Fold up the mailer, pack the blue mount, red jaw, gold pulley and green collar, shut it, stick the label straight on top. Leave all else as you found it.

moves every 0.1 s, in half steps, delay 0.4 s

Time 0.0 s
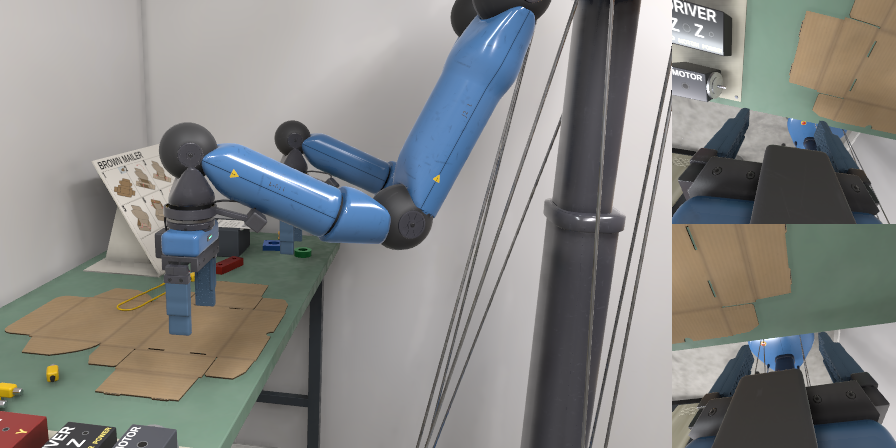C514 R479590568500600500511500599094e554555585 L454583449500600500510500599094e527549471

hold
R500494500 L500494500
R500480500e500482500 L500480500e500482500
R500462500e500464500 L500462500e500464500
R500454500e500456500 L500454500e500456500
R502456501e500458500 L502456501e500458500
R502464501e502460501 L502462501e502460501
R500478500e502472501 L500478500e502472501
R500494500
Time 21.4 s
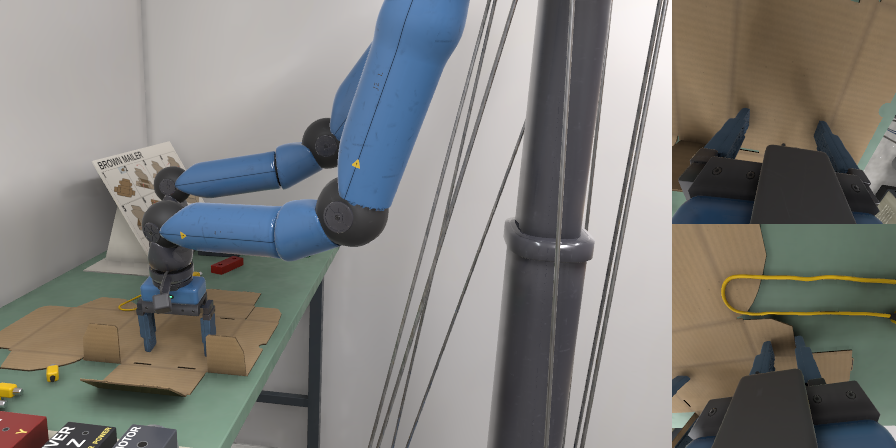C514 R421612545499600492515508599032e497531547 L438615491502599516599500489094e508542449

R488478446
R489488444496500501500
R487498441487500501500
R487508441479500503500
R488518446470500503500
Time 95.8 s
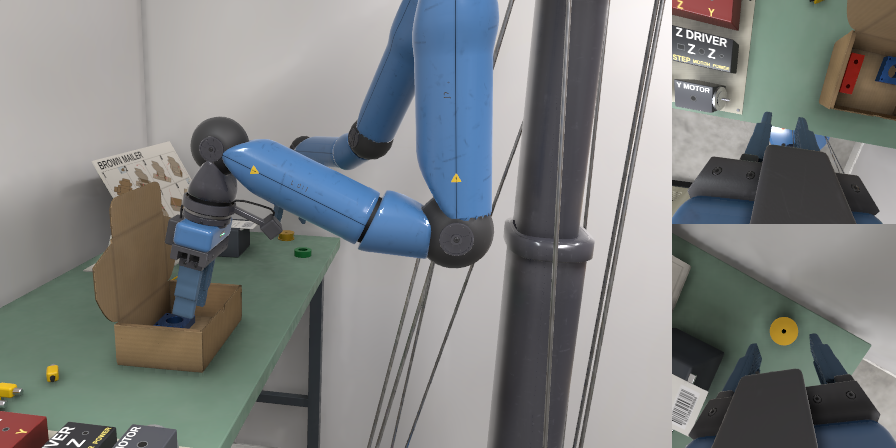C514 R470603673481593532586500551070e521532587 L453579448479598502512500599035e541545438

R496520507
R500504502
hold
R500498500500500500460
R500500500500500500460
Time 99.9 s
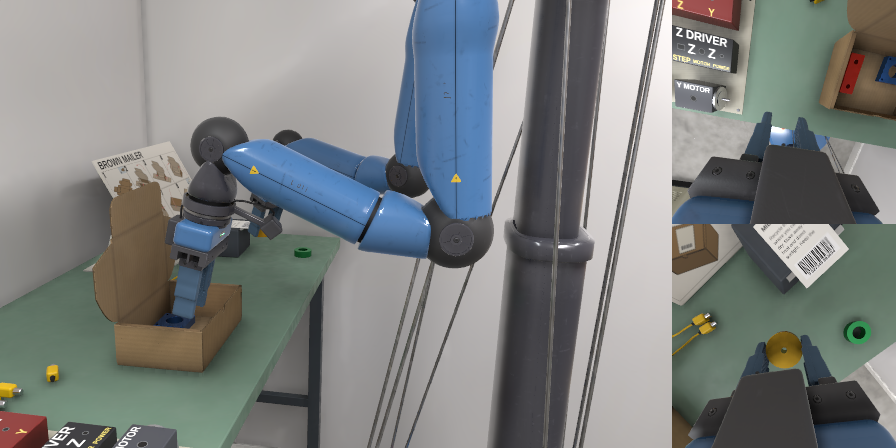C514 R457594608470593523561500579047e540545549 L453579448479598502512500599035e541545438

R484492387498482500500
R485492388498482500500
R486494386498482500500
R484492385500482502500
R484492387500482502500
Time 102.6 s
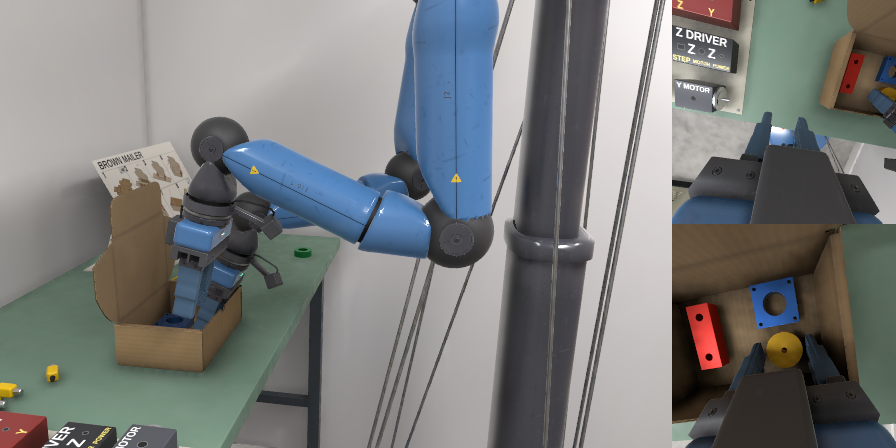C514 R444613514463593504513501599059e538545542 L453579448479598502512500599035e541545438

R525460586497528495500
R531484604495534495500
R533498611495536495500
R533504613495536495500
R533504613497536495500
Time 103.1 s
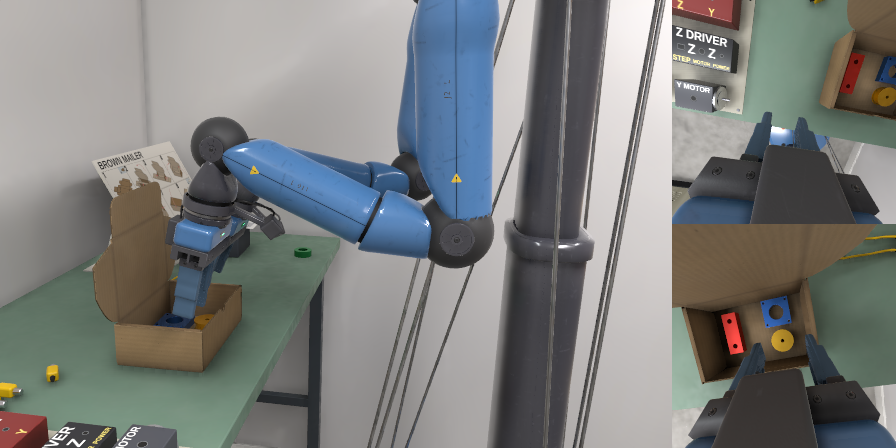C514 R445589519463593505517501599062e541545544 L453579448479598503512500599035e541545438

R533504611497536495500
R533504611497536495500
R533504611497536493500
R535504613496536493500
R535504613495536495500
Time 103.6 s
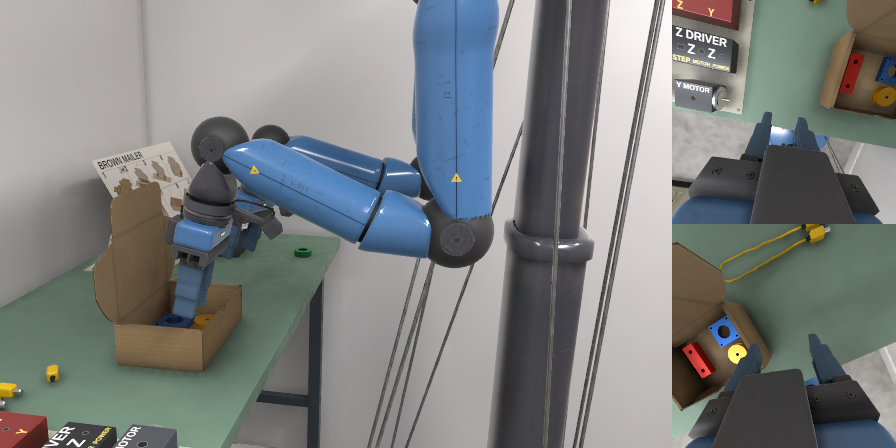C514 R454587548470595511548505588068e550545546 L453579448479598502512500599035e541545438

R533504611497536495500
R533502611497534495500
R533502611497536495500
R533504611497536493500
R533504611496536493500
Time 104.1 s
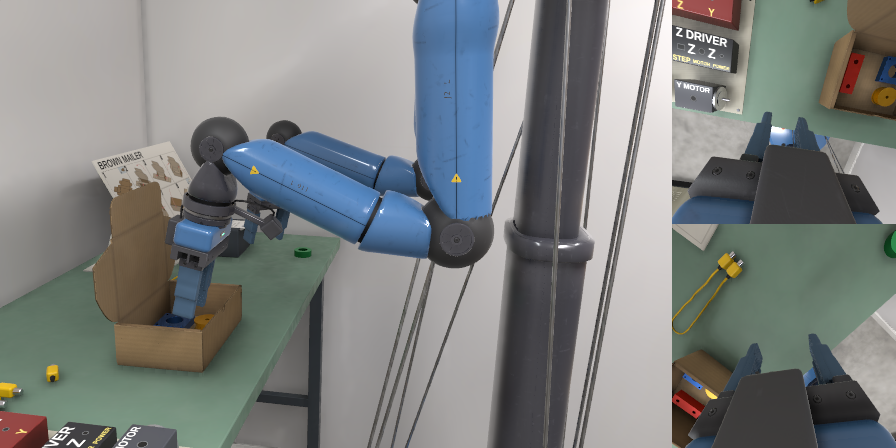C514 R464589578480597515574505566068e550545544 L453579448479598503512500599035e541545438

R533502611495536495500
R533504611497536495500
R534506609497536493500
R531514602497534495500
R520538571499524498500
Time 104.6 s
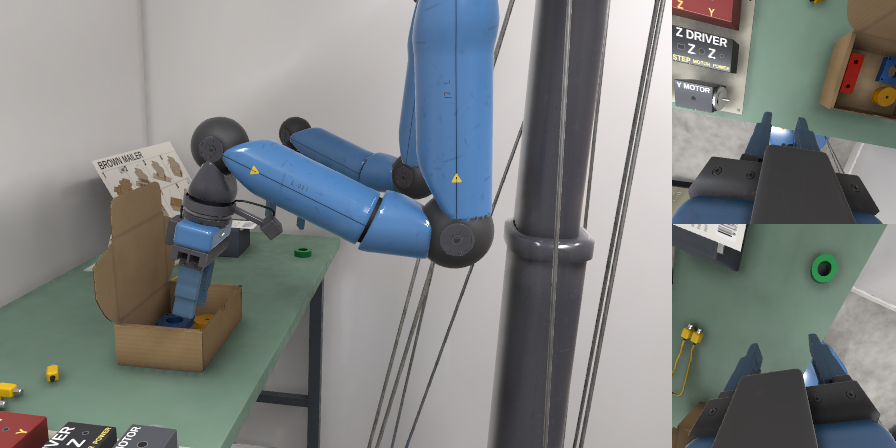C514 R473590608490598515592504538068e541545550 L453579448479598503512500599035e541545438

R510560535499510498500
R505554514
R503532507
R501514502
R500504502502502500500
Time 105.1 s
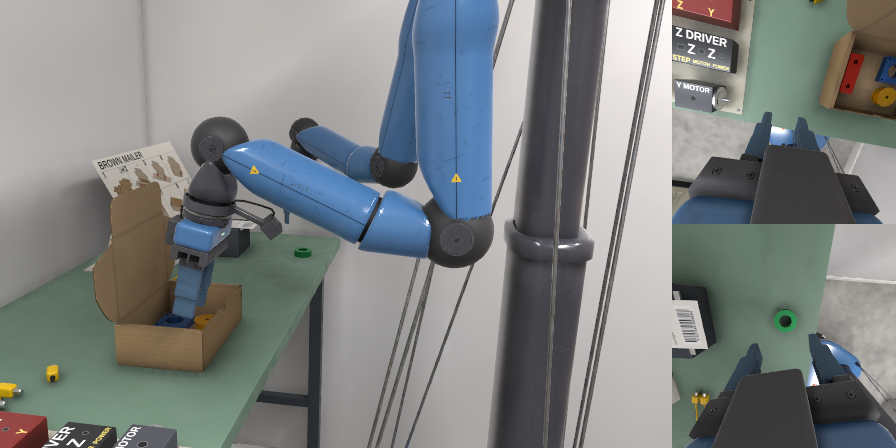C514 R482594634498599513600501509068e532543563 L453579448479598502512500599035e541545438

R500502500
R500500500500500500500
hold
hold
R499534504
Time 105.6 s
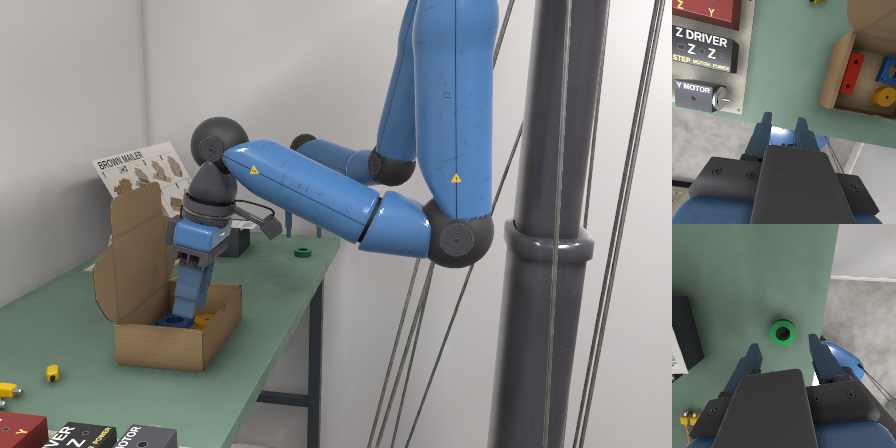C514 R482603636499599513600500508068e531542565 L453579448479598502512500599035e541545438

R500566508
R500560508
R499538506
R500518502
hold
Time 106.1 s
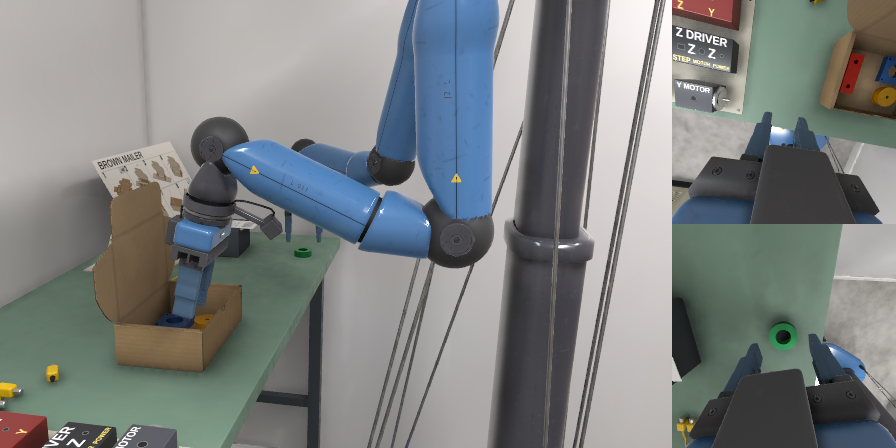C514 R482608637499599513600500508068e531542565 L453579448479598502512500599035e541545438

hold
R500498500500500500460
R500500500500500500460
R500500500500500500460
R500500500500500500460
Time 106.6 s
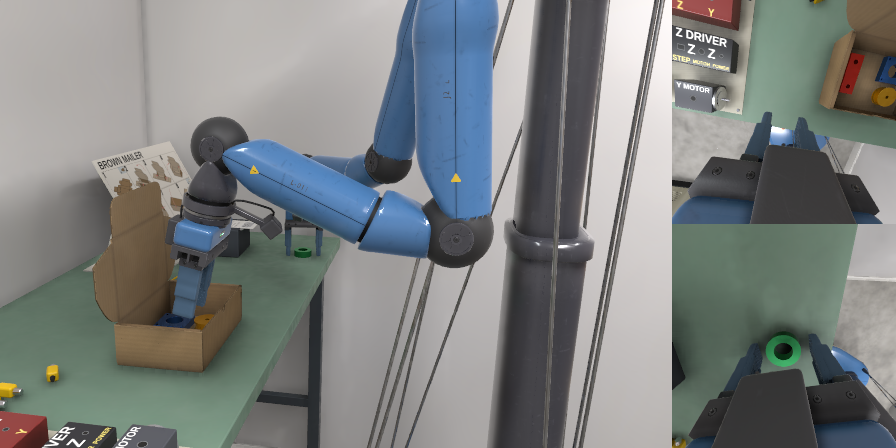C514 R482615638499599513600500508068e530542567 L453579448479598502512500599035e541545438

R500498500500500500460
R500498500500500500490
R500500500500500500490
R500500500500500500490
hold
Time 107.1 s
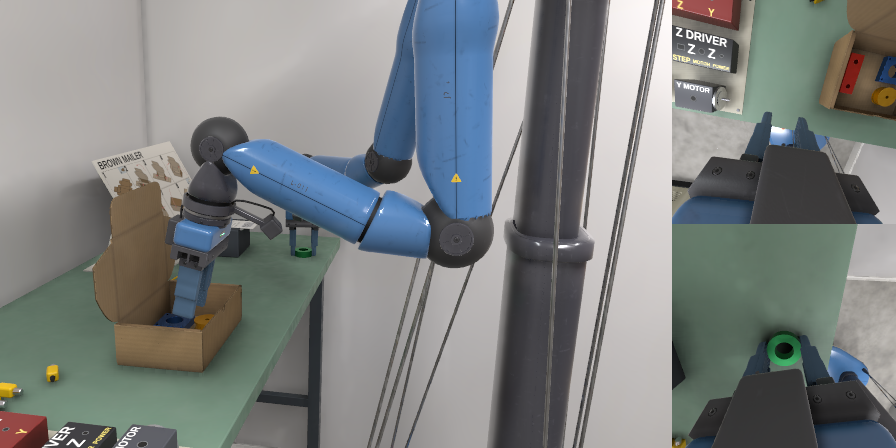C514 R482615638499599513600500508044e530542567 L453579448479598502512500599035e541545438

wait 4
R500452498
R498412489
R487418458500502500500
R479444425
R471468405500504500500
R469484396
R470492394498504500500
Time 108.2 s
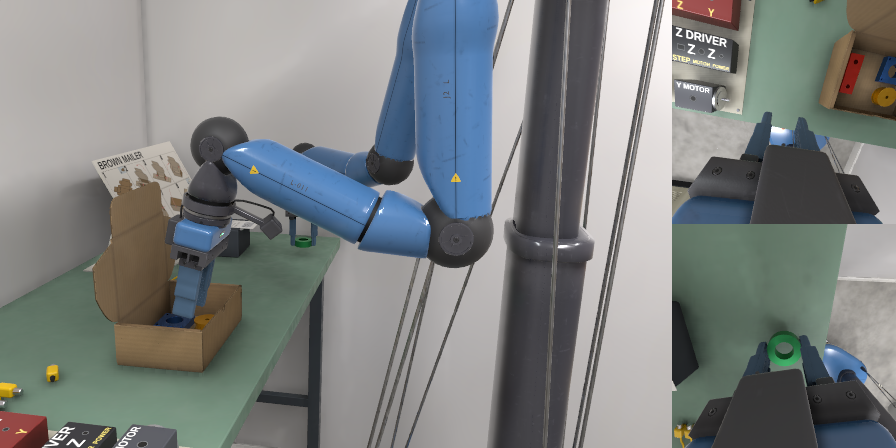C514 R482606637499599514600500508044e531542565 L453579448479598502512500599035e541545438

R469492396498506500500
R469492396
R469492396500504500500
R468492394500506500500
R468490394
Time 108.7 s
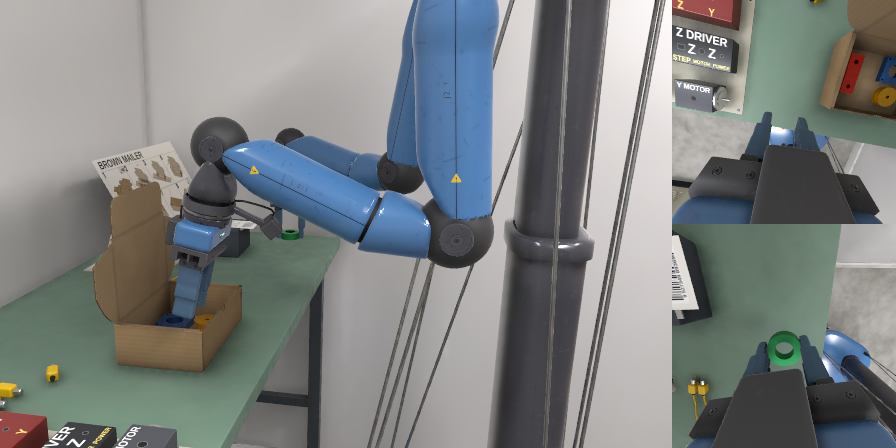C514 R474597613499599514600500504044e536545554 L453579448479598502512500599035e541545438

R468490394498504501500
R469492396498504501500
R469492396498504500500
R468490394498506500500
R468490394
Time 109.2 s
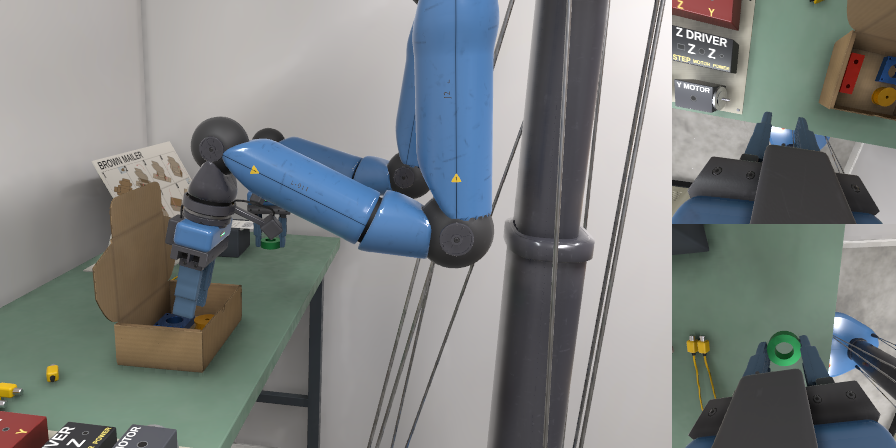C514 R465595584500599515600500500044e539545548 L453579448479598502512500599035e541545438

R468492394498504500500
R468492394498504500500
R469490396500504500500
R469490396500506502500
R468490394498506501500
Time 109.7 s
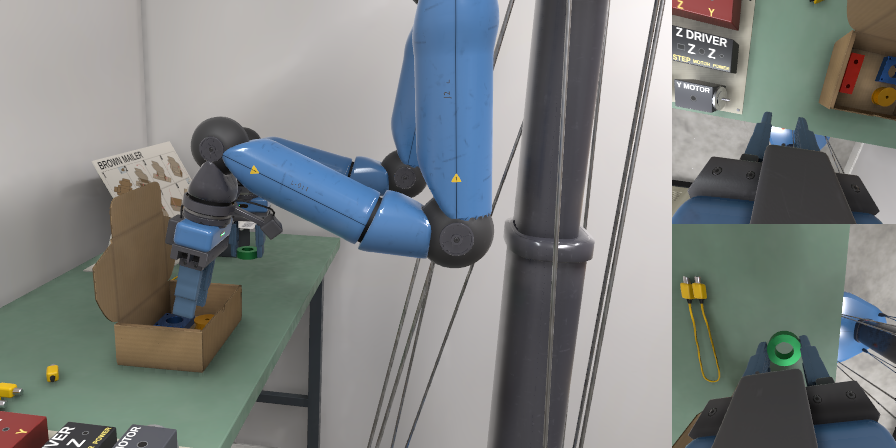C514 R456592556501599514600500496044e535545546 L453579448479598502512500599035e541545438

R468490394498504500500
R467490396498504500500
R469494396498504500500
R470504402500504500500
R478538429
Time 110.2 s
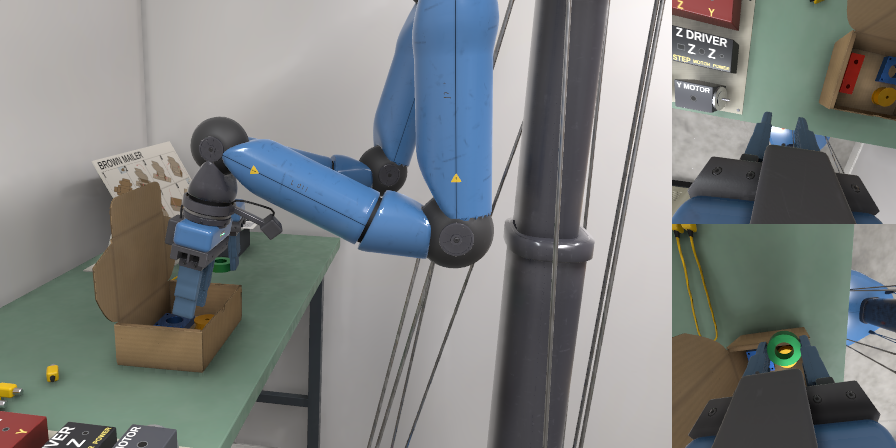C514 R447590528501599514600500491044e523543540 L453579448479598502512500599035e541545438

R489576460498502501500
R496596483
R499594498
R501572502
R501542502500500502512
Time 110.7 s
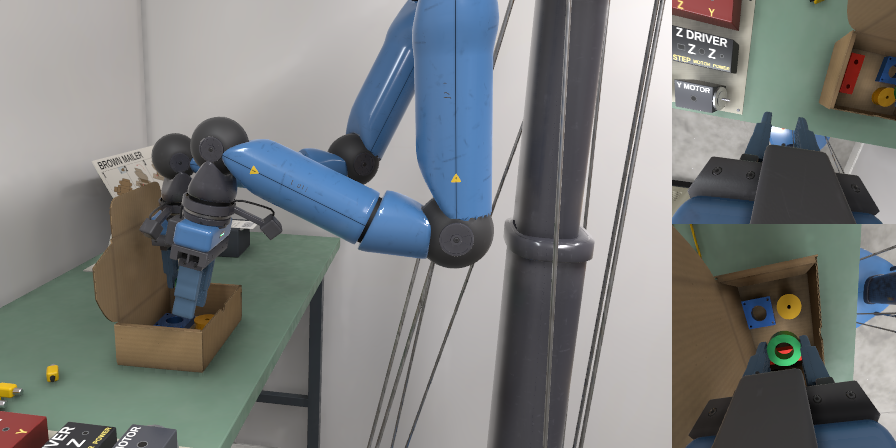C514 R439592502502599515599500488044e509536528 L453579448479598502512500599035e541545438

R500518502
hold
hold
hold
hold
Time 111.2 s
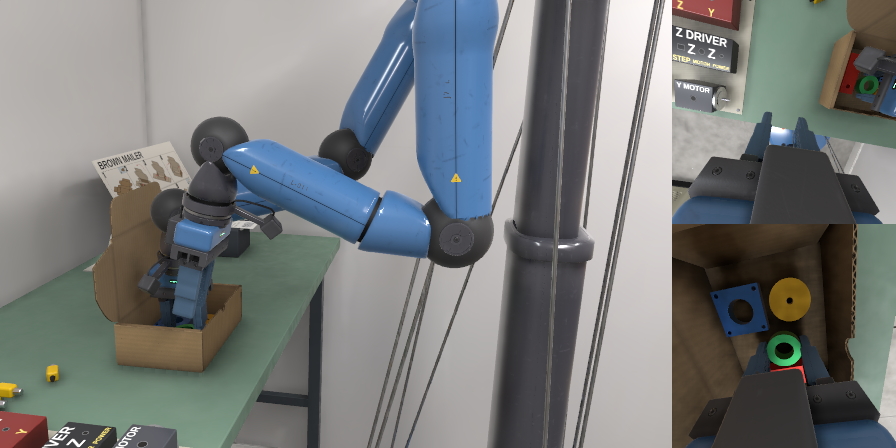C514 R438613500502599513599500487044e506534526 L453579448479598502512500599035e541545438

R500456500
R500412500
R502392500
R507392506500500498489
R522406528494500499500
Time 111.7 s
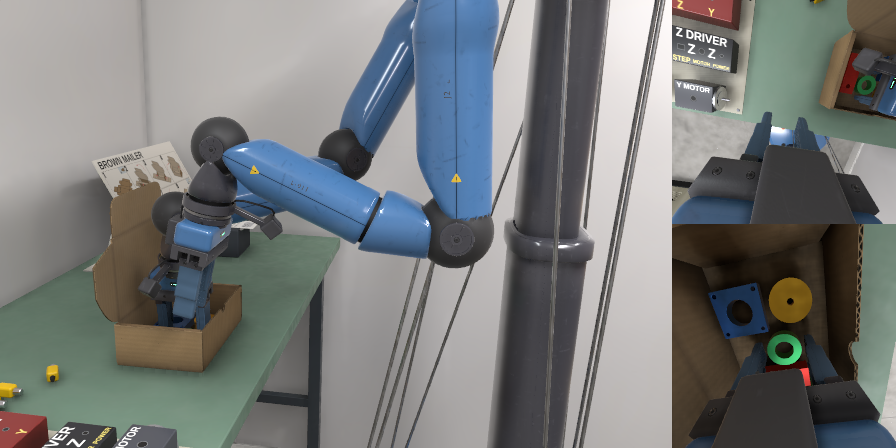C514 R438613500501599513599500487056e506534526 L453579448479598502512500599035e541545438

R537424552485500501500 L497500503502506500510
R541438571471500501500 L486504525507538506500
R532442582458500504500 L476508550512572511500
R525444584449500506500 L473510561514586511500
R516440580446500510500 L471508561516588512500
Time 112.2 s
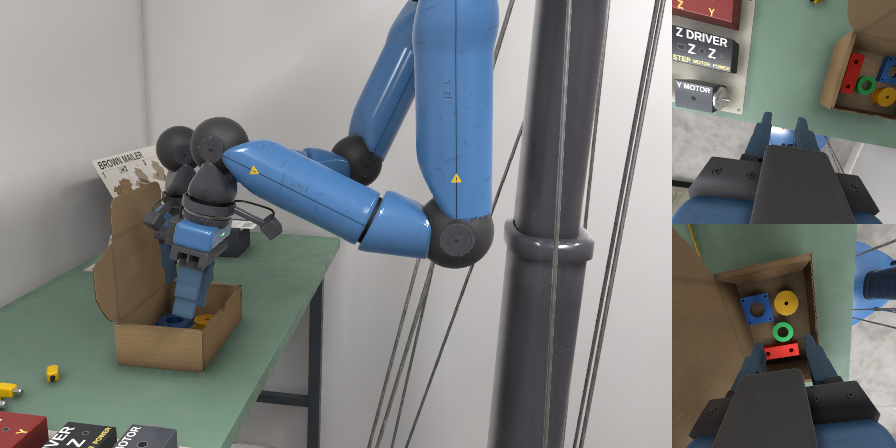C514 R441586504501600510599500487056e511537529 L453579448479598503513500599035e541545438

R491430566445502514500 L472510559516590512500
R462420549445504514500 L475510556515590514500
R440414535448504512500 L477510554515590514500
R430416527451500507500 L477514552516586512500
R415436519453494499500 L481530545514572510500
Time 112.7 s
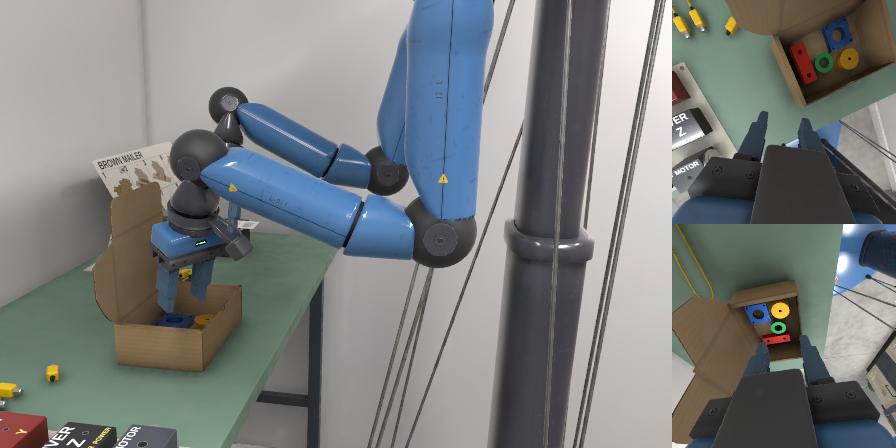C514 R448569525493594467599503486045e526543544 L446581462482594529574493567045e535545439

R408466507458490494500 L486546534510556509500
R429508469474494496500 L493554519505532505500
R461542437488500499500 L499552504
R486546437 L503536497
R498532454501500502462 L503522497
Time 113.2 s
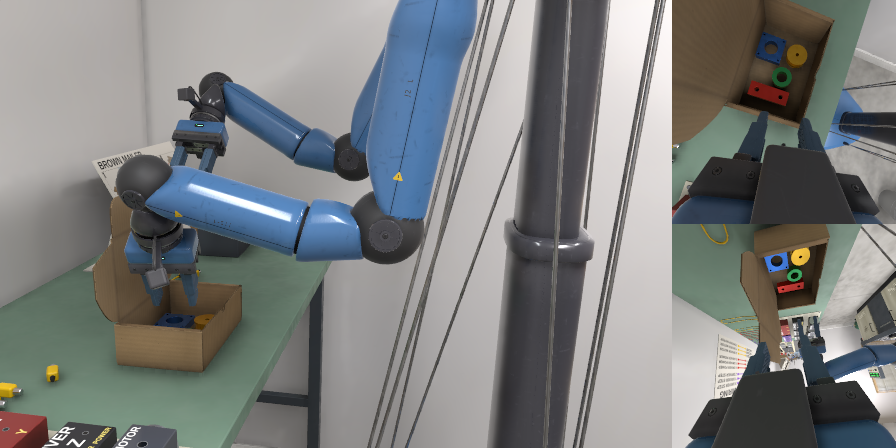C514 R429549533488568428599502486045e511538554 L441588476503587549600498496045e519545440

R501516478 L502512499
R499506494
hold
hold
hold
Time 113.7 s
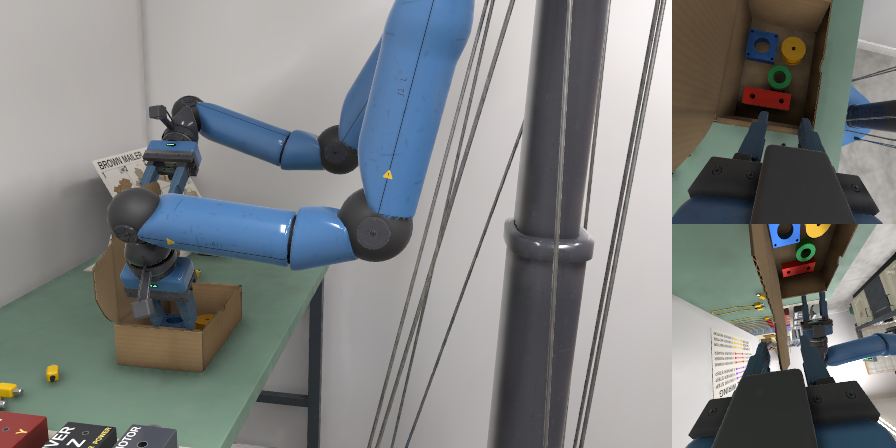C514 R421557521490561422599500488045e504535553 L440597478506586550599501487045e515544440

hold
hold
hold
hold
hold
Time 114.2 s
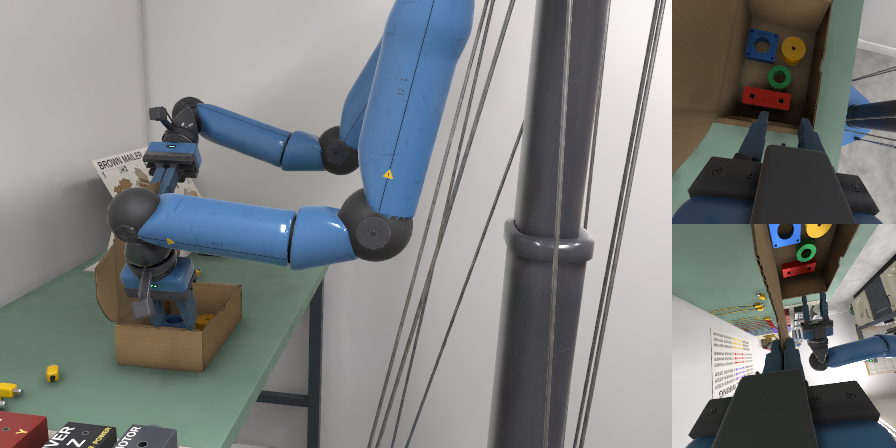C514 R421557521490561422599500487007e504535553 L440597478506586550599500487044e515544440

hold
R497502497
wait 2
R503502495503500530500
R510504494507500559500
R514506495508500572500
R514508495509500574500
R509512496509500574500
R507514496508500572500
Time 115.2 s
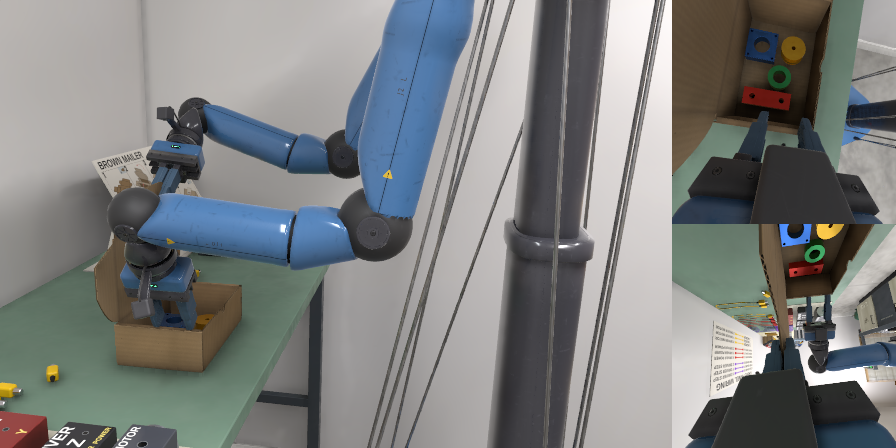C514 R422557521481561423598515487007e507537552 L440597478506587550599500487044e515544440

R505516495507500574500
R503516495508500572500
R501514496509500558500
R500512498506502545500
R499510498505502538500
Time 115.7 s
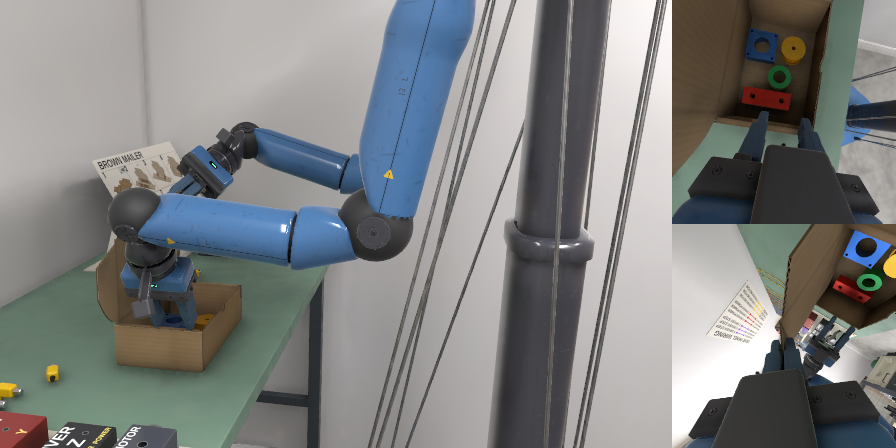C514 R426559520445541427567574491008e533545548 L440597478506587550599501487044e515544440

R499510498506500536500
R497510497506500536500
R497510497505500538500
R497510497505500538500
R497510497504500536500
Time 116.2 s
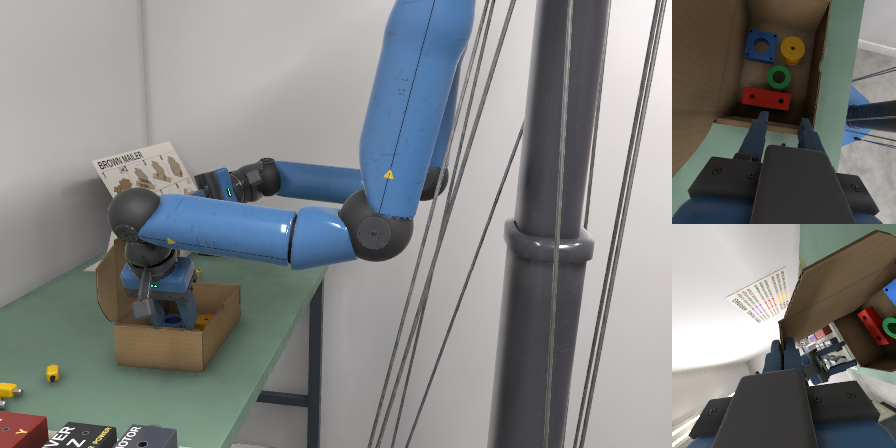C514 R427562520431516429526597496007e545546546 L440597478506587550599500487044e515544440

R497508497504502536500
R494508499506502536500
R494508499506500536500
R494508499504500534500
R494504499503500521500
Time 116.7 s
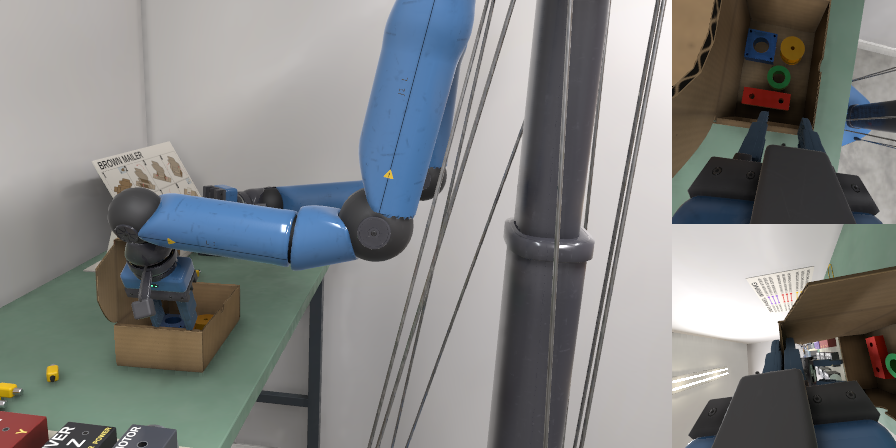C514 R427564520429494429492600500007e544546546 L440597478506587550599500487044e515544440

R496502499502500509500
hold
hold
R499496498498500481500
R499492498497500462500
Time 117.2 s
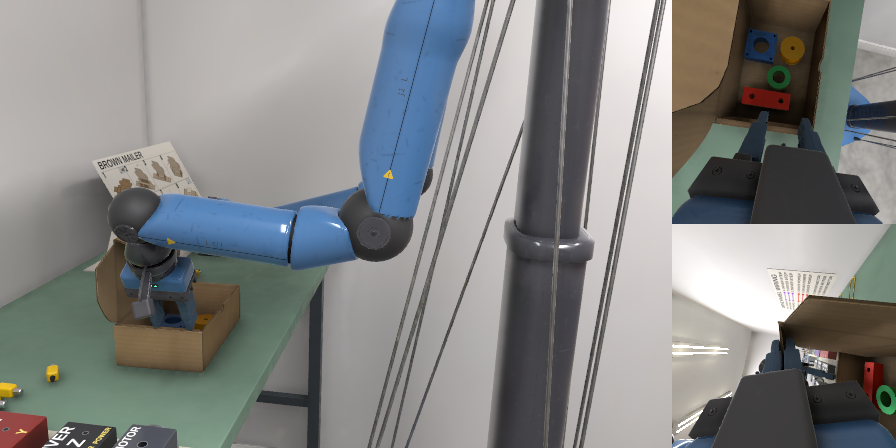C514 R427566520433479429467594504007e538545547 L440597478506587550599500487044e516544440

R500490498496500456500
R500490498496500456538
R498492500496500458500
R496492499495500460500
R496492499495500460500
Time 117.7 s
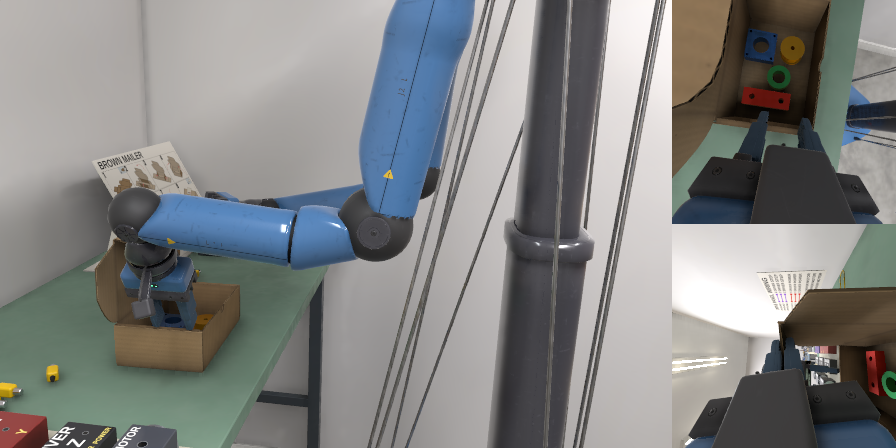C514 R427565520430490429484599502007e541545546 L440597478506587550599500487044e516544440

R496492499494500457500
R494490499494500447500
R496488501493500441500
R505484515495500452500
R517480531495500468500
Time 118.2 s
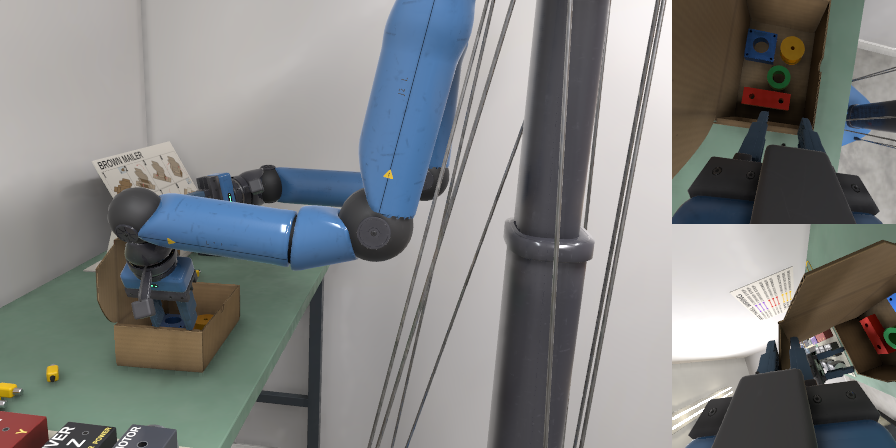C514 R427562520431515429524597497026e545546546 L440597478506587550599500487044e515544440

R531470552497500479500
R538464566505494487500 L503504497500500500500
R525478551530474513500 L499468487504500499500
R504498526556454542500 L493426476507500497500
R490510514567446555500 L478404470508500500500
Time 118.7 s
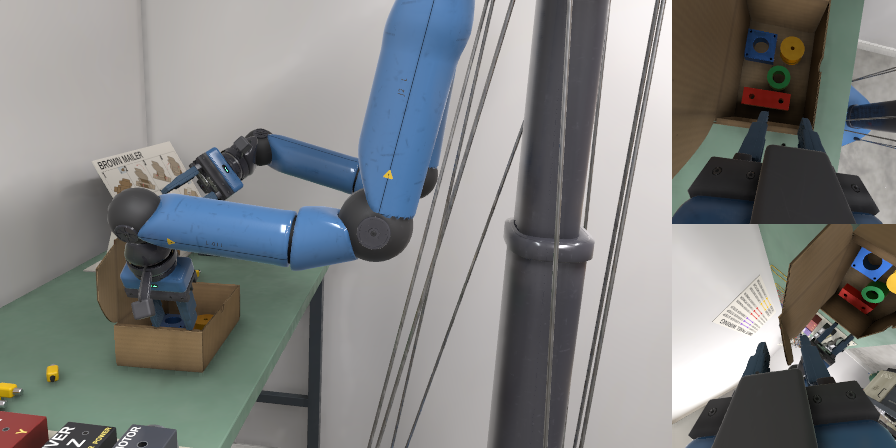C514 R429557525442538428561579492045e540545547 L440597478506586550599500487044e516544440

R485514513569444555500 L470404470510500500500
R485512513570444553500 L464406469512498501500
R484512515568444553500 L459410472512496503500
R483512512557436553500 L444426485509496504500
R484510508546426550500 L428452499506498501500
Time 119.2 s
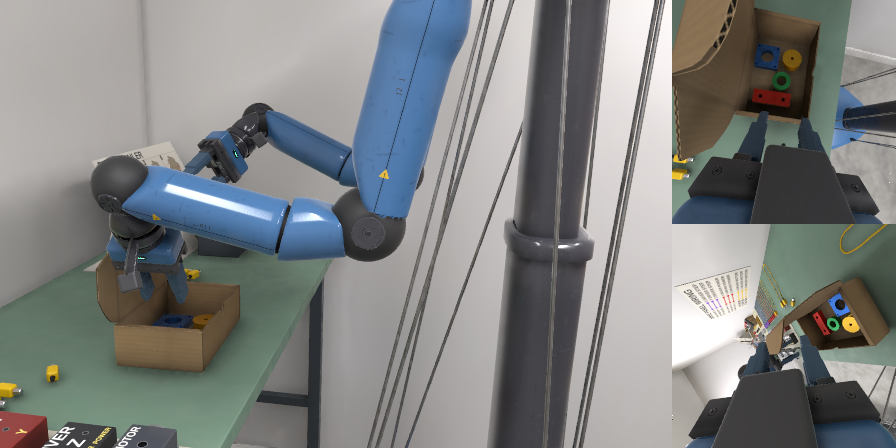C514 R433555535453555431533584544045e534545550 L437581473506584555599501487045e513544439

R482510506536418546500 L425496511501502496500
R483510504531412542500 L434536517499506494500
R483510504528408539500 L462572514499504496500
R485512505528410537500 L488590507
R489522504525420535500 L501574502
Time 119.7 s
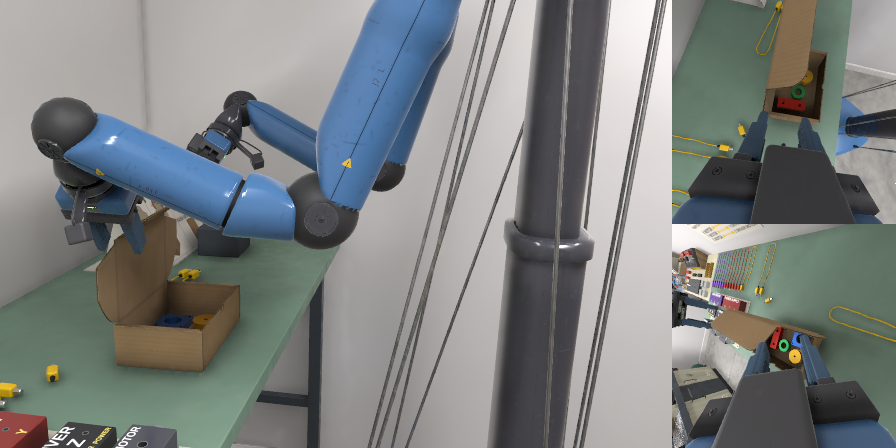C514 R428558538462569438456546578045e524543552 L422562469504579561599503490045e498540437

R492540500520434529500 L504544499
R496570499512462517500 L504520499
R499592498504488507500 L504506501500500500500
R499580498501498502500
R500550498502500500462 L500500500500500500462
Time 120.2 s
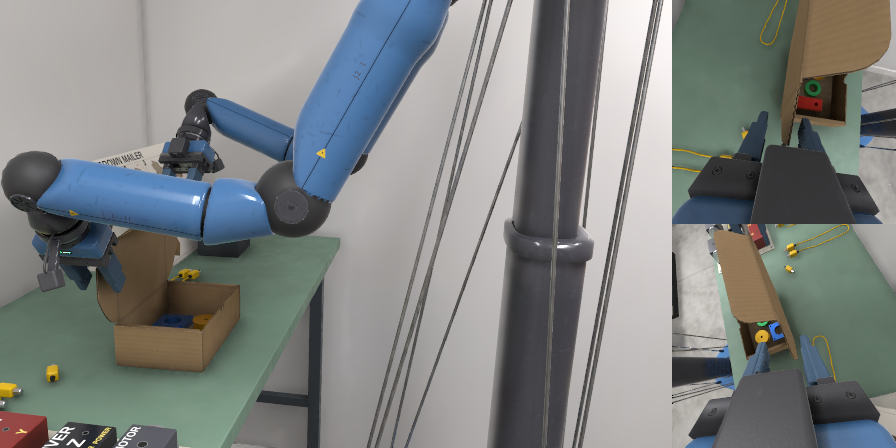C514 R424563539489577437403506523045e507536556 L414580471508579561599500487045e490536438

R500522498
hold
hold
hold
hold
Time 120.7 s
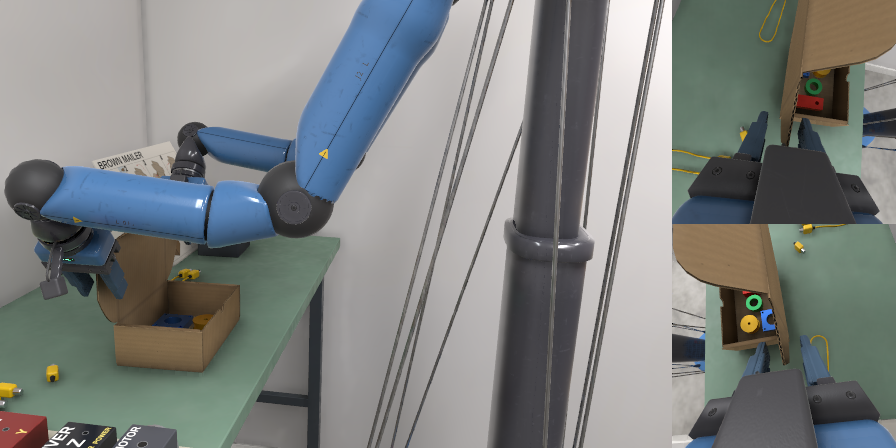C514 R423581539493579439401500512045e505535556 L415582471508579561599500487045e490537438

R500500502
hold
hold
hold
R509500498500528500500 L508500502500472500500
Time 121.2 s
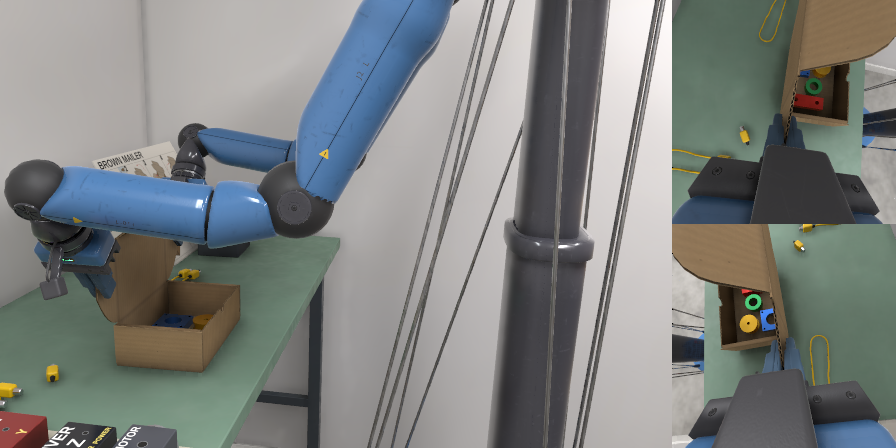C514 R423581538492579439401500512007e505536555 L415582471508579561599500487007e490537438

R517500496500556500500 L516500502500446500500
R525500491500564500500 L526500504500436500500
R523500489500564500500 L525500506500434500500
R518500486498566500500 L520500509500434500500
R514500485498566500500 L518500512500434500500
R512500482500564500500 L515500514502434500500
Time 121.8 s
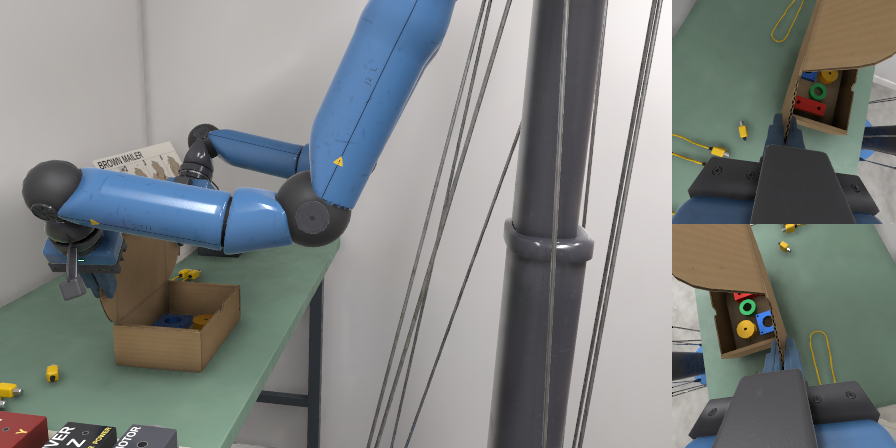C514 R424581538480579442405500533007e514540553 L416582471496579561600500507007e499540438

R511500480500564500500 L515500516502436500500
R509500480500566500500 L514500518500436500500
R505500479500566500500 L512500519500436500500
R503500478500564502500 L508500520502436500500
R499500477500564502500 L505500522502436500500
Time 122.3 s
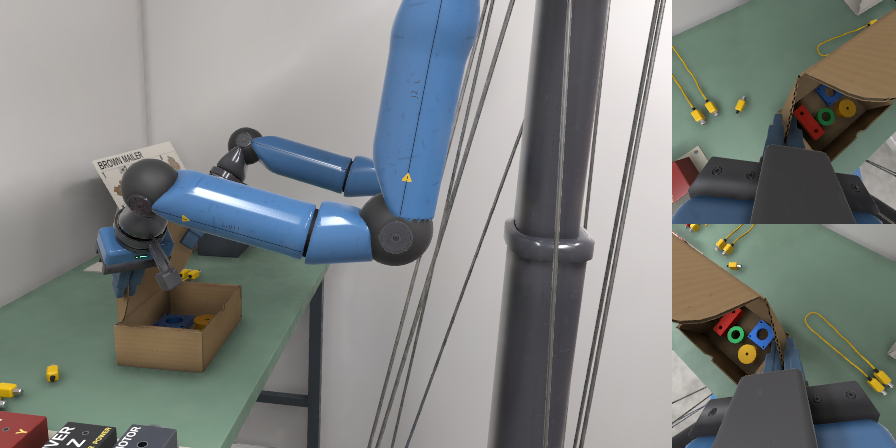C514 R429581535450579464441500581007e537545547 L422582473460579547577501564007e524545439

R497500477500564500500 L503500523500436500500
R497502479500560502500 L503500523500440502500
R503506486499538512500 L507504514503462513500
R512510495503512523500 L513510505505488524500
R521516499504498536500 L521516497504502536500
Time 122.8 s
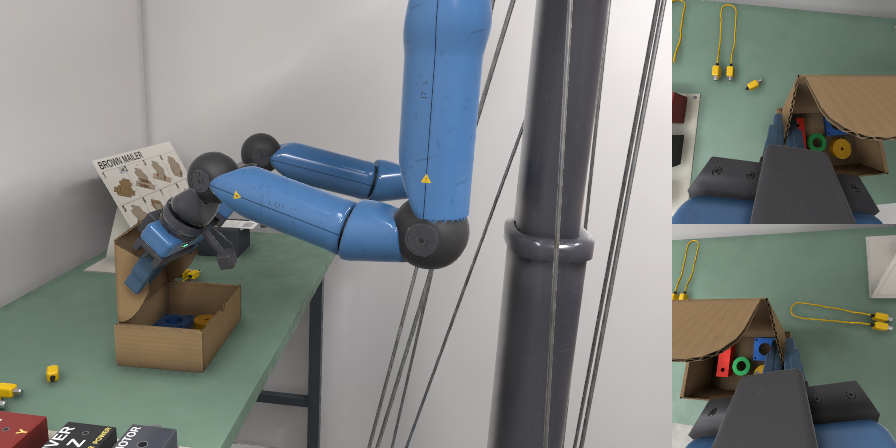C514 R431581530438579499499500600007e545546545 L425582478440579516526500597007e533546438

R524520502506494545500 L526520496502508544500
R520520501507492539500 L521520497501508539500
R513520499507494530500 L513520499502506533500
R510518500506496528500 L509518498501506529500
R510518500504496528500 L511520498500506527500
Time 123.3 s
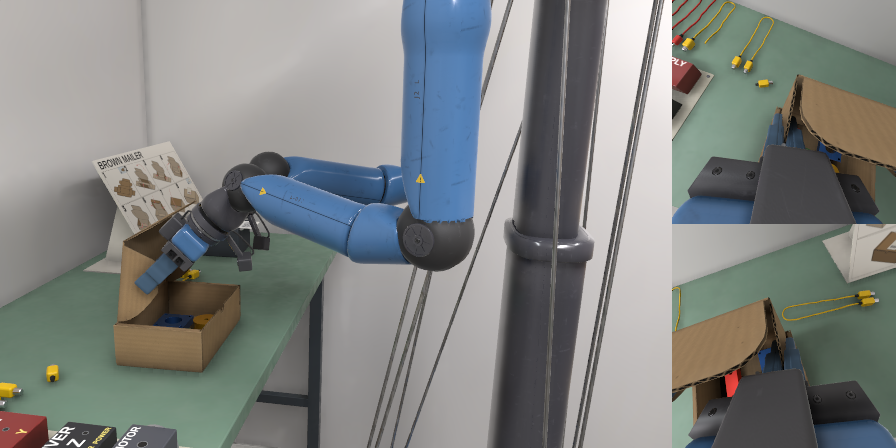C514 R433583527428567519527503596007e549546547 L427583480426567500497497600007e536545434

R508518500506496526500 L509520498500504527500
R506518499507496524500 L507520497500504525500
R506518501507496524500 L506518499500504525500
R506518501505496524500 L506518499501504523500
R502510499503498515500 L502512500501502515500
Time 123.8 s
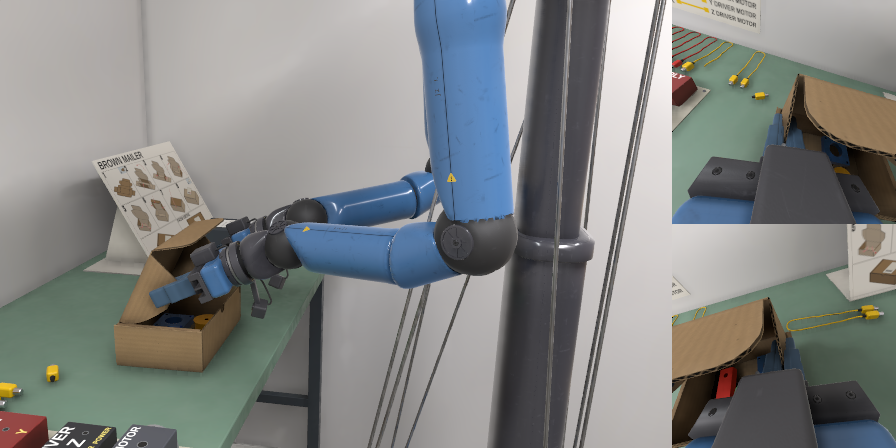C514 R438587527410539517521505598007e559544553 L432588479408539506505496600007e545543426

hold
R498500500
hold
hold
hold
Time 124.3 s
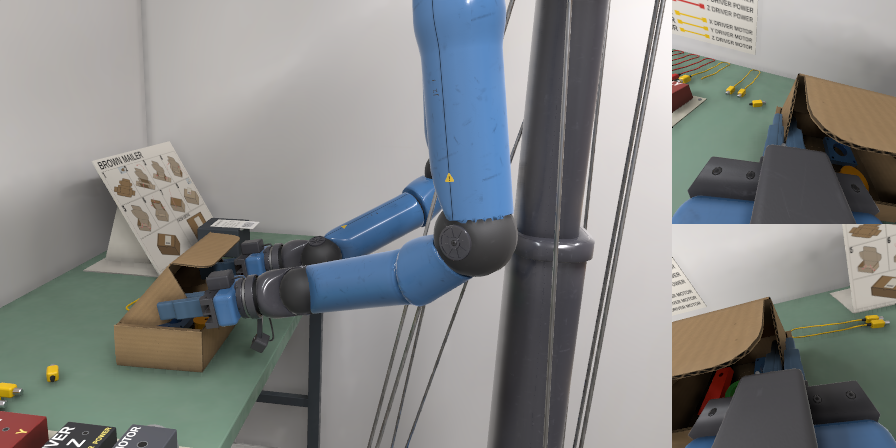C514 R440592527403519516517504599007e559544553 L434592478402519509509497600007e544543426

R500500502
hold
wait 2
L500500502500500500523
hold
hold
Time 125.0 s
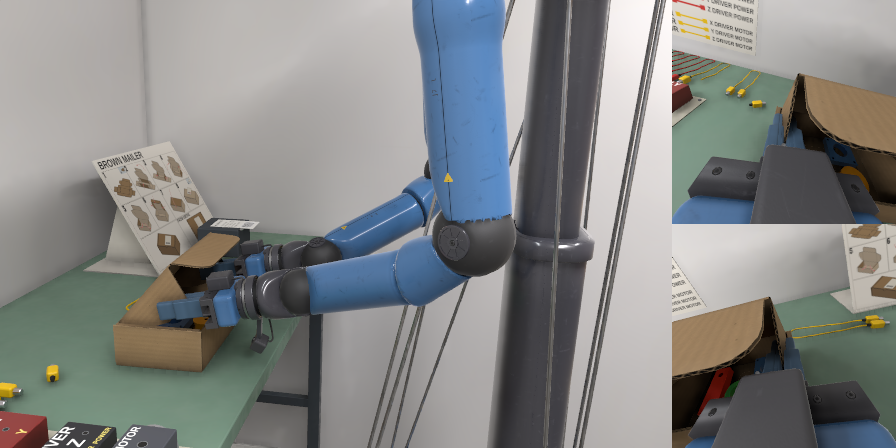C514 R440592527403519516517504599007e559544553 L434592478402519509508497600007e544544426

hold
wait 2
L511498496498502500500
R500500500 L530494493496506501500
L542494487496506493500
L543494481495502478500
